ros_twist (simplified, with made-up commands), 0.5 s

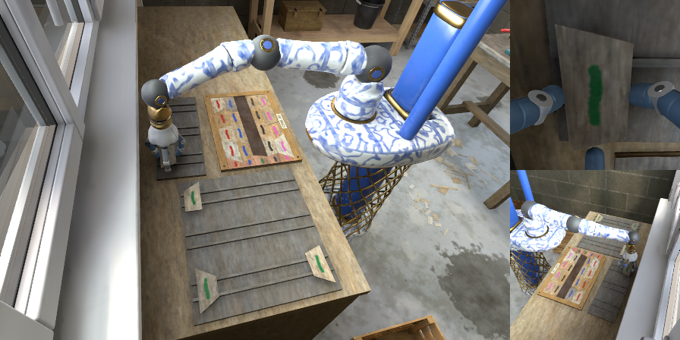R 706 10 36, 1 -1 -100, -85 53 -1, 62, tips 0 -35 147, 33 19 147, -39 22 147. Base. Camera 667 714 781, -24 -61 -76, -96 25 10

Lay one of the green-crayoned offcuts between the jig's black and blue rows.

twist: {linear: {x: 0.000, y: 0.000, z: 0.000}, angular: {x: 0.00, y: 0.00, z: 0.00}}
gripper: {position: 0.060}
thumb: {thumb_x: 0.000, thumb_y: 0.000, thumb_z: 0.000}
index: {index_x: 0.000, index_y: 0.000, index_z: 0.000}
middle: {middle_x: 0.000, middle_y: 0.000, middle_z: 0.000}
cmd_vel: {linear: {x: -0.065, y: 0.055}, angular: {z: 0.000}}
